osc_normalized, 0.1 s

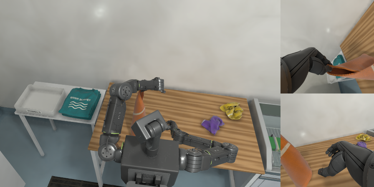R 463 -117 336, 38 67 -64, 87 -49 0, 49, tips 13 8 105, 18 70 105, 3 70 105, -11 70 102, -23 72 92. L 598 70 527, -6 53 -85, -97 -24 -8, 0, tips 12 -35 105, 19 -43 106, 4 -43 106, -11 -38 102, -24 -40 92. Base. Camera -517 -1 1651, 69 5 -72, 11 -99 3

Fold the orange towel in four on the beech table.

[0.010, -0.010, -0.021, 0.001, 0.002, 0.029, -0.21, 0.000, 0.000, 0.000, 0.000, 0.000, 0.000, 0.000, 0.000, 0.000, 0.000, 0.000, 0.000, 0.000, 0.000, 0.000, -0.001, 0.005, 0.001, -0.026, -0.010, -0.015, 1.00, 0.000, 0.000, 0.000, 0.000, 0.000, 0.000, 0.000, 0.000, 0.000, 0.000, 0.000, 0.000, 0.000, 0.000, 0.000, 0.000, 0.000, 0.000]
